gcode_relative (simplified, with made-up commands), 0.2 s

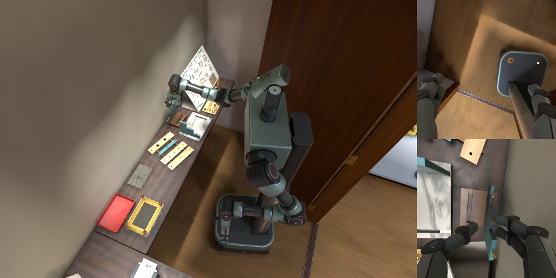R 574 -463 155, 15 -3 -99, 97 -17 15, 25, tips 0 -22 145, 12 21 147, -12 21 147. L 187 281 7, 0 9 -100, 3 -100 -9, 126, tips 0 75 145, 12 -74 147, -12 -74 147. Base. Camera 253 769 1513, 4 -59 -81, -100 -8 1

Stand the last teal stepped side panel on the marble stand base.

T1 G91 G1 X10.9 Y-10.9 Z-9.0 A0.3 B-0.2 C-6.6 S26.1
